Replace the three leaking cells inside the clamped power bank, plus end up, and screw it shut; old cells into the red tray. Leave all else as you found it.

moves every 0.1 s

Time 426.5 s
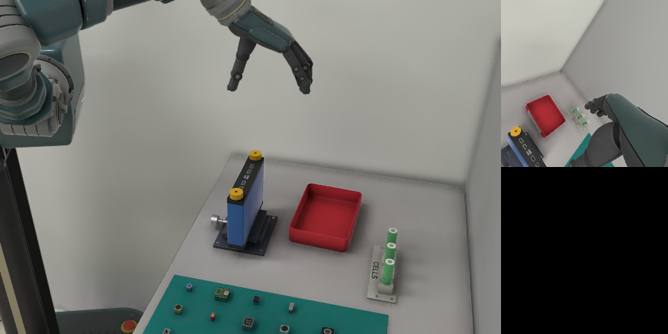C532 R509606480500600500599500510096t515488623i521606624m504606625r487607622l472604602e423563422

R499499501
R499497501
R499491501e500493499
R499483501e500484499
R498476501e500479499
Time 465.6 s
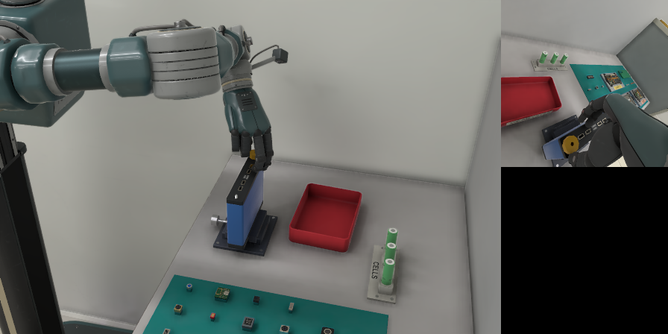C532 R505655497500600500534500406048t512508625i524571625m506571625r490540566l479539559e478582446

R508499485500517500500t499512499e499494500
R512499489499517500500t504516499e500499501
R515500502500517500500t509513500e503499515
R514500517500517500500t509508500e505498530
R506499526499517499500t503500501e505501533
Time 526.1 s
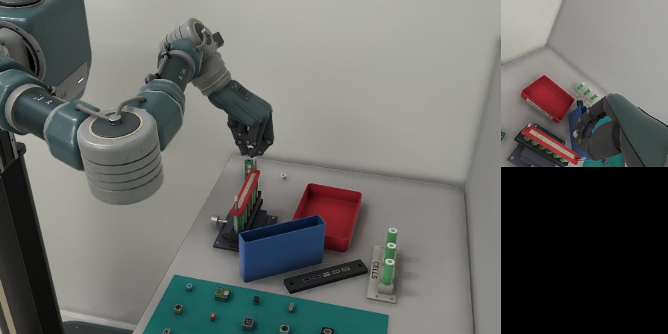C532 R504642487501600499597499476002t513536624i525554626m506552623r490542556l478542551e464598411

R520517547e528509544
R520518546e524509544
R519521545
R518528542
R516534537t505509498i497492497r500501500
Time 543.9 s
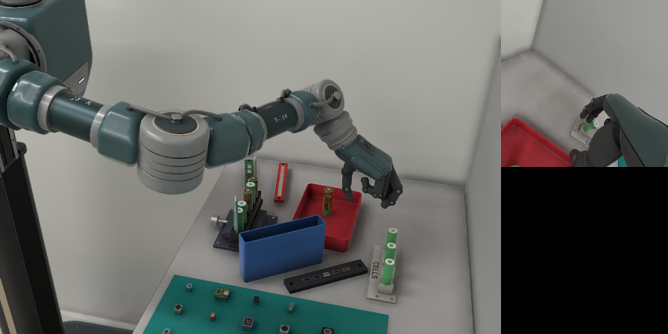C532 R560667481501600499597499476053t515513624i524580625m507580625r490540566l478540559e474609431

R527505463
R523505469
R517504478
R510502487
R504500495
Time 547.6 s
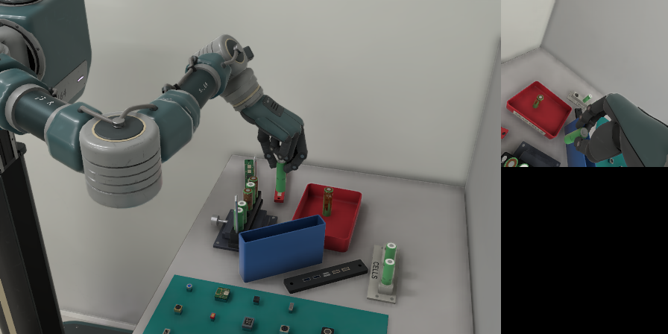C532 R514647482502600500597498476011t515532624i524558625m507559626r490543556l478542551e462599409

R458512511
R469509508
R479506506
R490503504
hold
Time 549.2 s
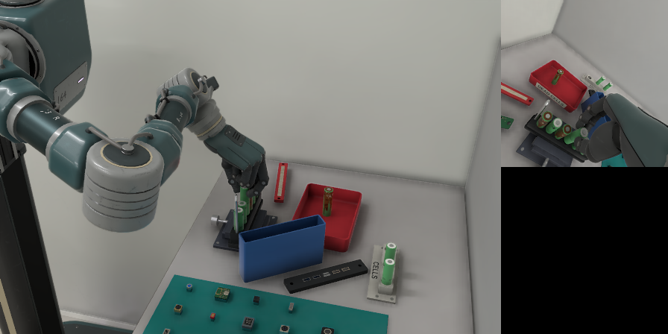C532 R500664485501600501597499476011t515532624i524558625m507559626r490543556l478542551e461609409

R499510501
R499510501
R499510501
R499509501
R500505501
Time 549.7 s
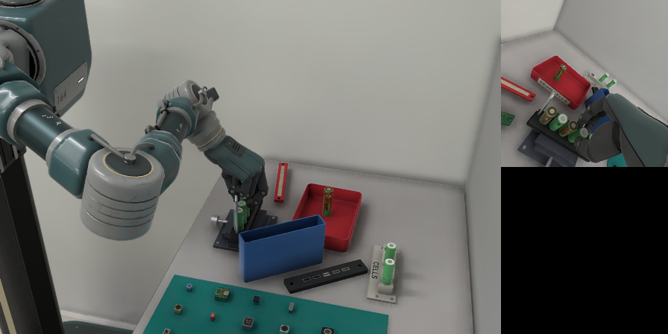C532 R499669485501600501597499476011t515532624i524558625m507559626r490543556l478542551e460612409

hold
R499501501
hold
Rt501508498i499496499m500496498
Rt500503499i500499499m500499499
R499501502t500499500i500501500m500501500
Rt500499500i500501500m500501500
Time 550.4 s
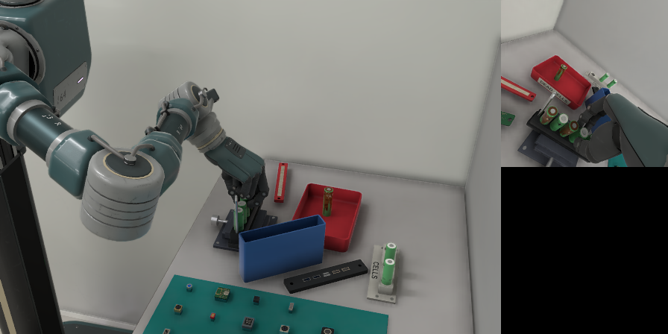C532 R500670485502600501597499476013t515531624i524558625m507560625r490543556l478542551e460613410

R499500501t500498500i500502500m500502500
R499500500t500498500i500503500m500503500
R499499500t500494500i500507500m500508500r500499501l500499501
R499492501t500492500i500510500m500510500r500497503
R499483502t500495500r500498506l501498505
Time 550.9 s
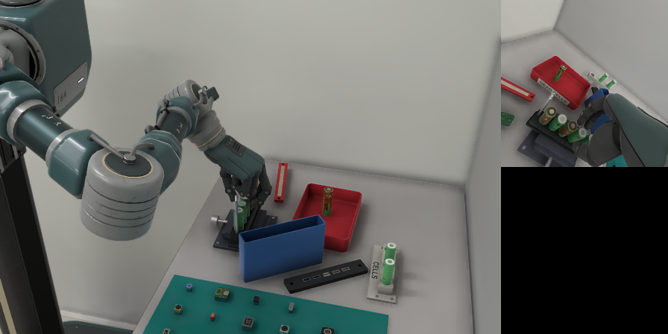C532 R499668485501600501597499476029t515524624i524567625m507569625r490541558l478541552e460612409

R500471503r500499504l501499503e504482501
R500465506m500501500r500500503l501499503
R501481513499500500500r500500502l500499504
R502506518498500500500
R502524513r500500502l500500504
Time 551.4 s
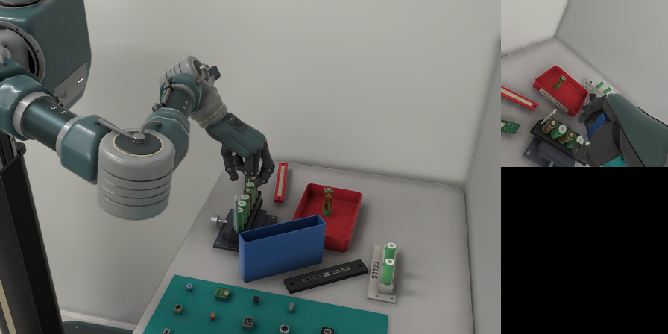C532 R500661490501600500597498476033t515523624i524570625m507571625r490540563l478539558e464607414

R501530505r500500502l501500502
R499525501r500500502e498512501
R498517501r500500502e499506501
R499508502
hold
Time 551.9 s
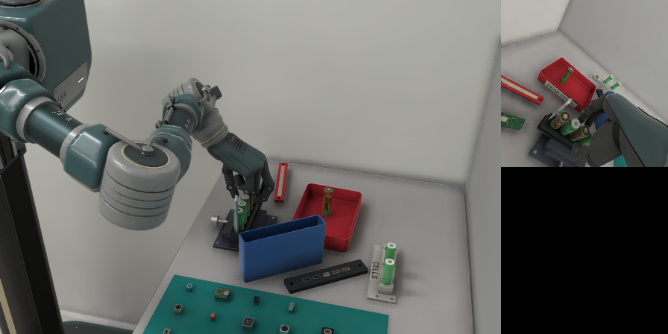C532 R500671491502600500597498476033t515523624i524570625m507571625r490540566l479539560e464613415

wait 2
Rt500505500i499496500m500495500
hold
Rt500505500i500496500m500495500
Rt500504500i500496500m500495500
Rt500504500i500496500m500495500
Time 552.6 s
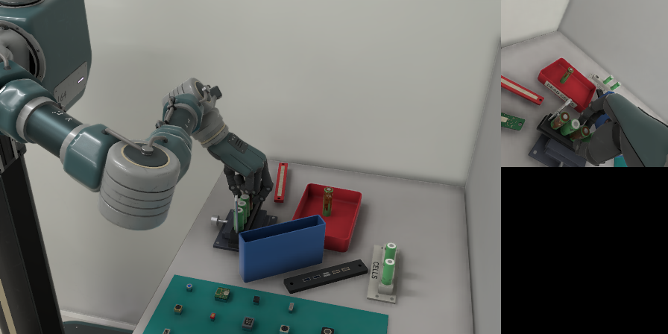C532 R500671491502600500597498476022t515529624i524565625m507565625r490540566l479539560e464613415

Rt500504500i500496500m500495500
Rt500504500i500496500m500495500
Rt500504500i500496500m500494500
Rt500499500i500496500m500500499
Rt500501500i500499500m500498499
Rt501511497i499497499m499494497r500500499l500500499
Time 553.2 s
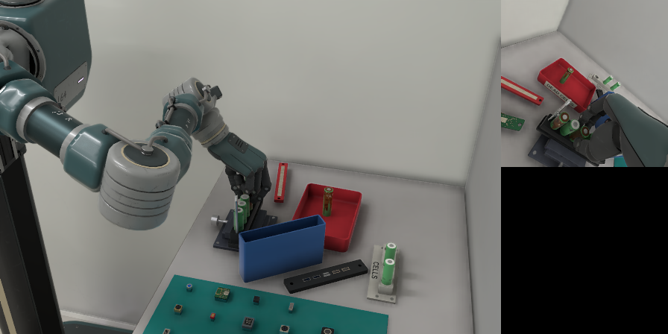C532 R501671491502600500597498476014t515532625i524560626m507560626r490540566l479539560e464613415

Rt502520493i498493497m499489496r500500497l500500497
Ri499492497l501500497
Ri499492497r500500497
R499497501m499490496r500500497l501501497
R499492501
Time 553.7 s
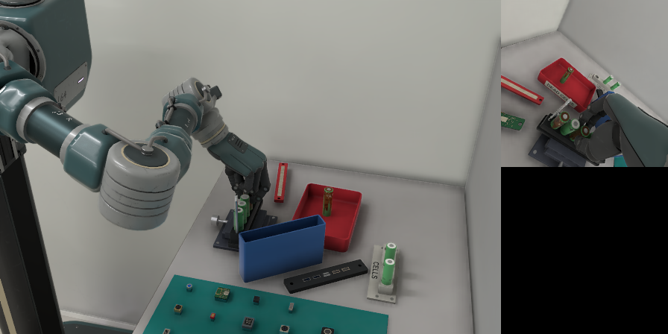C532 R500670491501600499597499476011t515534624i524559625m506559626r491540561l480539556e464613415

R499487501t501518493i498491497m499489495r500500497l500500498
R499483501t502521492i498490496m500488494r499500497l500500498
R499482501t502524491i498489496m500487494l500500498
R499481502t502525490i498488495r500501498l500501498
R500473502
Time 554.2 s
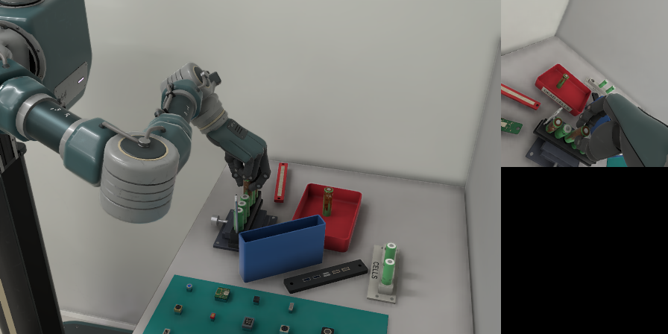C532 R500662491502600500597498476010t515535624i524559625m506559626r490540558l479540552e465609415

R500468501t502524490r500501499l500501499
R509474502e503484502
R524484504t501517494i498492498m499490496r499501499l500501499e505487505
R537496507e507494509
R544507508r500501499l500501499e508501512
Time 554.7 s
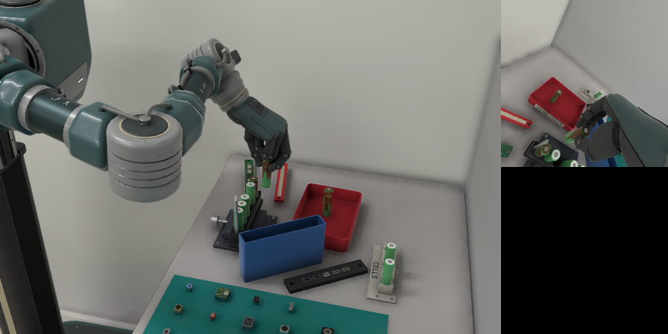C532 R512653492501600500597499476010t515534624i523559626m505559626r490542556l478541551e467603417

R546514508t501518494i498491497m500489495r500502499
R546516507t501521492i498489496m500488494
R544518507t501523491i498488495m500487494
R544520507t502525490m500487493
R535526506e507511518
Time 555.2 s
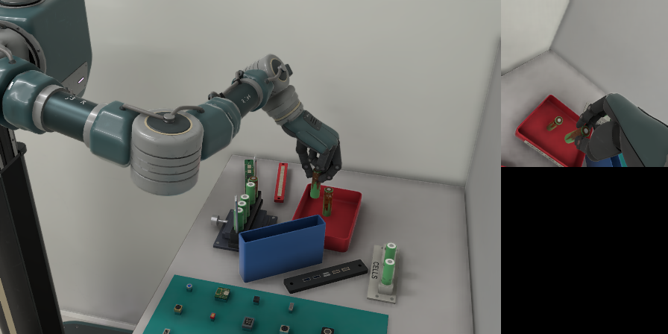C532 R537662496501600499597499475010t515534624i523559625m507559626r490543556l478542551e473607427

R520534504e503514512
R507534502
R501528501
R499519501t501521492i498491497m499488495
R499513501t501517494i499493497m499490496
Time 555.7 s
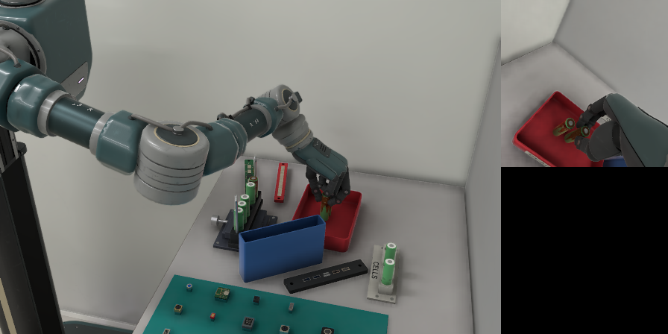C532 R540677496501600499597498476010t515534624i523559625m507559626r490543556l478542551e473614431

R499507501
hold
R499501501m499490495
hold
hold
Rt500509497i499496499m499495498
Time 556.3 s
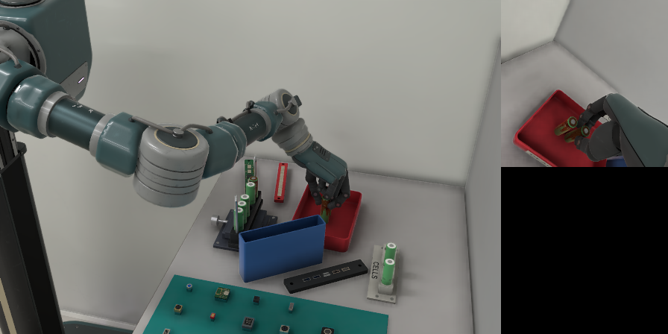C532 R540678496502600499597498476010t515534624i524559625m507559626r490543556l478542551e473615432

R499500502t500500501i500500501m500500501
Rt500499500i500501500m500501500
R499500500t500499500i500502500m501502500
Rt500499499i500502499m500502499
R499499500t500498500i500503500m500503500
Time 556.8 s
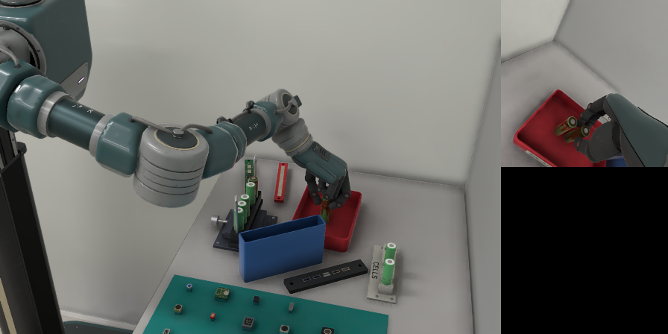C532 R540678496502600499597498476015t515532624i524561625m507562626r490543556l478542551e473615431

R499492501t500491500i500509500m500510500r500498504l500499503
R500483501t500487500i500514500m500514499r500499504
R500471500t500484500i500517500m500516499r500498507l501498506e502484497
R502464497i500511501r500500504l500499503e502479495
R512472483i500505500r500500504l500500503e498483489
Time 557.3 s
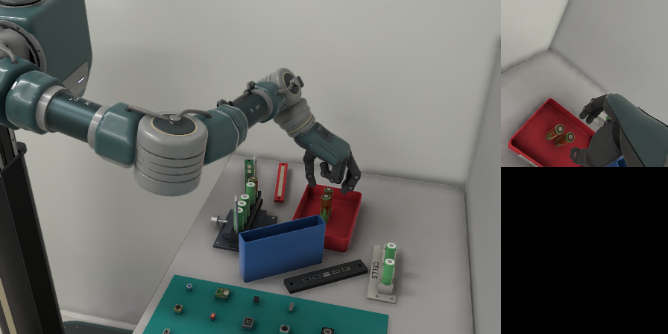C532 R541666495502600499597498476051t515515625i524580626m507580625r490541562l478540556e473609430

R523488467r500500502l500500502
R529500458r500500502
R529505457
R529507458r500499501l501500501
R529507458r500499501e496502494
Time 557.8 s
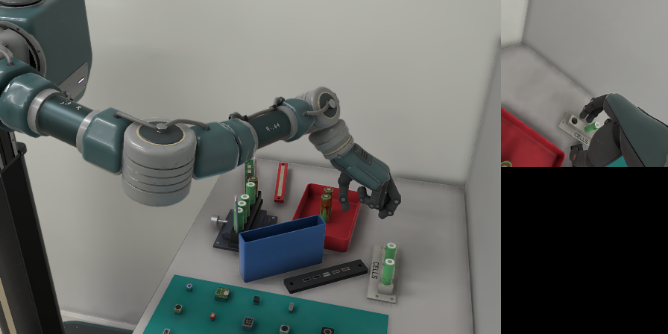C532 R557667472501600499597499476052t515513625i524580625m507581625r490541565l478540559e470608423

R526507461e498501497
R523506466500501499500r500500501l500499501e498502499
R517505475
R511502485
R504500494
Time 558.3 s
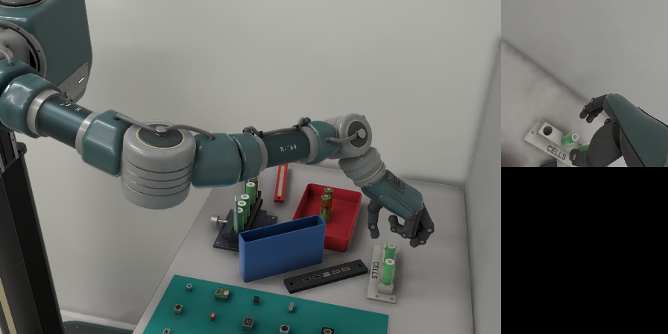C532 R567669457501600500597498475052t515513625i524580625m507581625r490540566l478539560e470609423

hold
hold
hold
R498507502t500503500i499497500m500497500
R497514503t500509500i499492500m500492500
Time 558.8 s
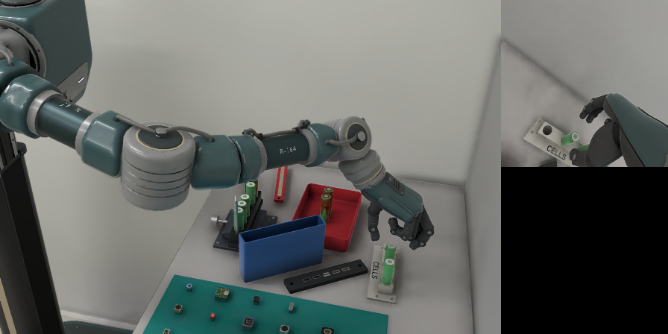C532 R566672457502600499597498475050t515515625i524578625m507579625r490540566l478539560e470610423

R496517503t500512500i500488500m500488500
R497514502t500512500i500489500m500488500
R497509502t500511500i500489500m500488500
Rt500511500i500489500m500488500
Rt500502499i500499500m499499500
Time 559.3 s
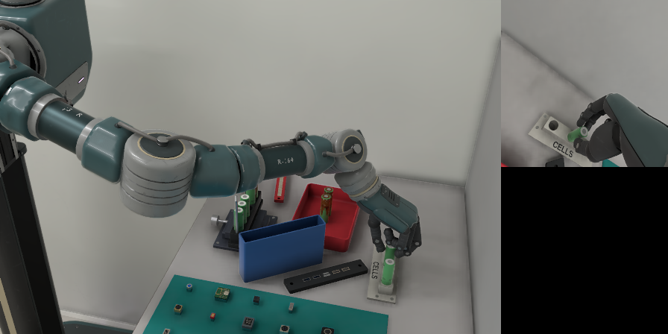C532 R566677458502600499597498475015t515532625i524561625m507561626r490540566l478539560e469613423

Rt501507498i499497499m499497499r500500498l501500498
Rt501510497i499496499m499496498r500500497
R499498501i499494499m500494498r500500497l501501497
R499492501r500500497
R499483501r500500497l501500497
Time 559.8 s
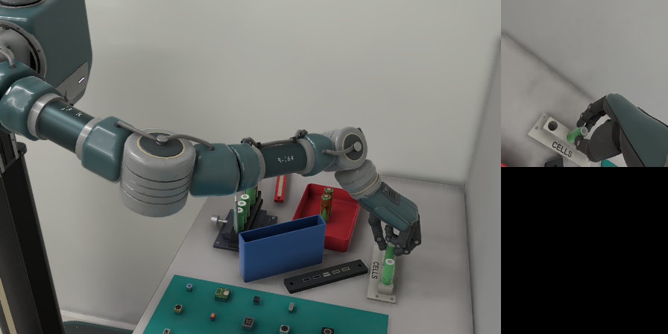C532 R566675458502600499597498475012t515534624i523561625m506560625r490540562l479540556e469613423

R499474501t501509497i500495498r500500497l500500498
R497468502r500500497l500500498e501483496
R491464505t501510497i499495498m500495498r500500497l500500498e498480492
R484462509l500501498e497480490
R474464514r500501498l500501498
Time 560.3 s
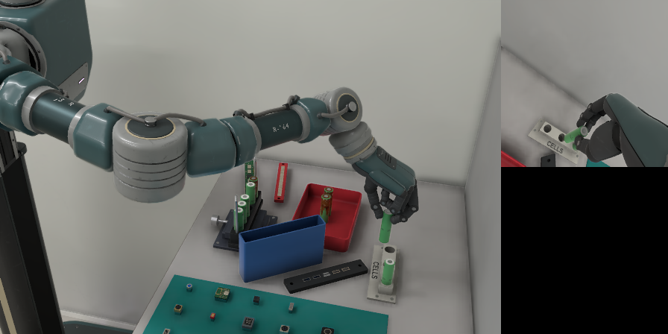C532 R561657460502600499597498475011t515534624i523561625m506560625r490540558l479540553e468604419

R465466518i499494499
R458471522
R454477524500499501500r499501499l500501499
R452485525e492492489
R451492526e494495493
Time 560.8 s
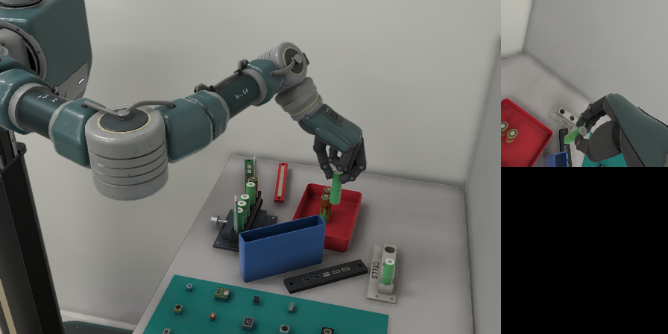C532 R538645472502600500597498476011t515534624i524561626m506559624r490542557l478542551e463597411

R450498526m500497499r500501499e497497496
R449502527e500499499
R449507526
R451510526
R455513525
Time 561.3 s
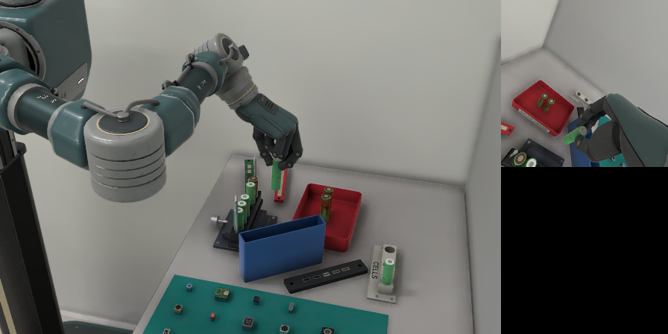C532 R512647485502600500597498475011t515534624i524561626m506559625r490542556l478542551e463598411

R460513522
R470510516e506504509
R481506510
R491502506
R496501503
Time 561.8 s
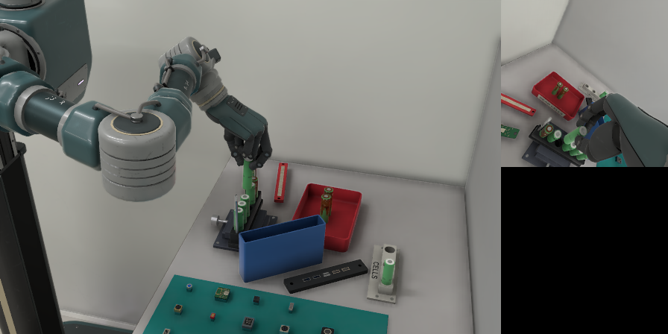C532 R501651491502600500597498475011t515534624i524561626m506559625r490542556l478542551e466601414

hold
hold
R499500501501500499500
R499502500502500498500
R499508500502500497500
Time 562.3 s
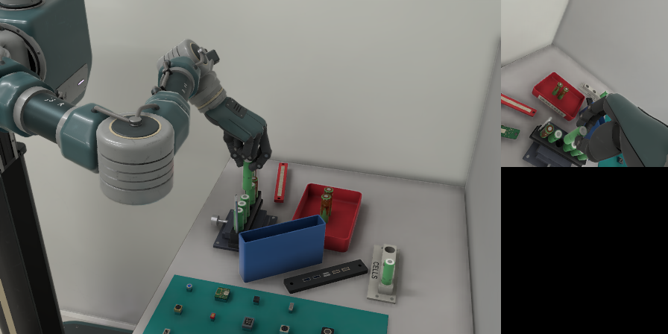C532 R501652490504600502597497475011t515534624i524561626m506559625r490542556l478542551e465601414

R499514501
R499521501501500499500
R499524501i499493497m500497499
R499521501
R499516501
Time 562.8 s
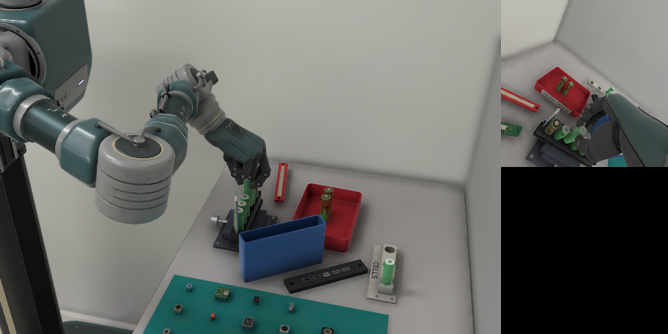C532 R500663491505600503597496476011t515534624i524561625m506559625r490542556l478542551e464608413

R499513501e500503502
R499512501e500503502
R499515502
R499518502i499495499m500496499
R499518502
